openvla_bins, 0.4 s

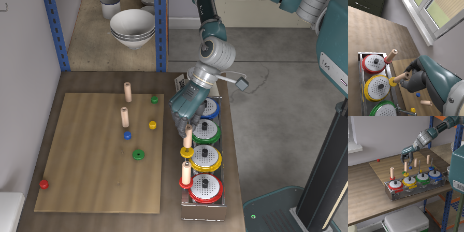R 38 39 1128, -3 70 71, -71 49 -51, 8, tips 15 32 124, 16 64 125, 7 45 63, -10 43 56, -22 42 51. Base. Camera 1047, 1 -68 -73

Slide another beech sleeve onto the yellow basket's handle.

128 138 139 128 128 128 0 128 128 128 128 128 128 128 128 128 128 128 128 128 128 128 128 128 128
